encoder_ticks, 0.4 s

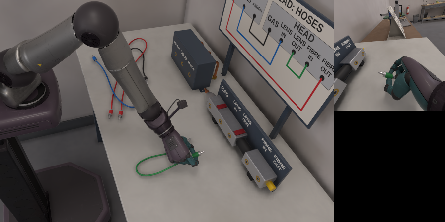R joints 39 52 15 108 46 -46 30, 545 -314 62, 68 -13 -72, -20 -98 0, 2, tips 17 34 106, 18 58 108, 6 45 62, -10 43 56, -22 42 51. Torso joints 745. Base. Camera 190 -749 874, 31 60 -74, 93 -36 9
2487,2644,2221,3282,2570,1527,2384,2,17,34,106,18,58,108,6,45,62,-10,43,56,-22,42,51,745,0,0,2048

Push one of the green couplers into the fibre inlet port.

2417,2692,2075,3042,2832,1802,1992,0,20,52,96,23,40,97,7,44,63,-10,43,56,-21,42,51,744,0,0,2048
